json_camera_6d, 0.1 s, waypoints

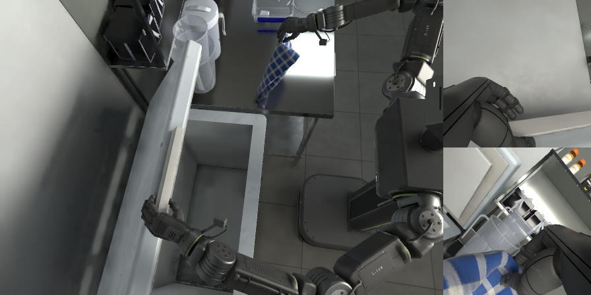R 229 -421 1083, -41 22 88, -91 -17 -38, 0, tips 16 27 104, 18 40 105, 3 38 104, -10 34 100, -23 40 92. L -151 133 692, -37 -51 78, 83 21 52, 32, tips 13 -17 104, 18 -61 105, 3 -62 106, -10 -62 102, -23 -64 92. Camera 2041, -10 -37 -92
{"right": {"position": [0.229, -0.421, 1.083], "rotation": [-0.063, 0.962, -0.267, -0.908, -0.166, -0.384], "gripper": 0.000, "thumb": [0.016, 0.027, 0.104], "index": [0.018, 0.040, 0.105], "middle": [0.003, 0.038, 0.104], "ring": [-0.010, 0.034, 0.100], "little": [-0.023, 0.040, 0.092]}, "left": {"position": [-0.151, 0.133, 0.692], "rotation": [0.428, -0.834, -0.348, 0.827, 0.206, 0.524], "gripper": 0.032, "thumb": [0.013, -0.017, 0.104], "index": [0.018, -0.061, 0.105], "middle": [0.003, -0.062, 0.106], "ring": [-0.010, -0.062, 0.102], "little": [-0.023, -0.064, 0.092]}}

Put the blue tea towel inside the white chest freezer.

{"right": {"position": [0.185, -0.414, 1.019], "rotation": [-0.138, 0.958, -0.251, -0.862, -0.241, -0.446], "gripper": 0.000, "thumb": [0.022, 0.078, 0.062], "index": [0.013, 0.010, 0.082], "middle": [0.005, 0.024, 0.095], "ring": [-0.009, 0.032, 0.098], "little": [-0.024, 0.041, 0.092]}, "left": {"position": [-0.152, 0.134, 0.692], "rotation": [0.436, -0.831, -0.346, 0.824, 0.214, 0.524], "gripper": 0.029, "thumb": [0.014, -0.019, 0.104], "index": [0.018, -0.061, 0.105], "middle": [0.003, -0.062, 0.106], "ring": [-0.010, -0.062, 0.102], "little": [-0.023, -0.064, 0.092]}}
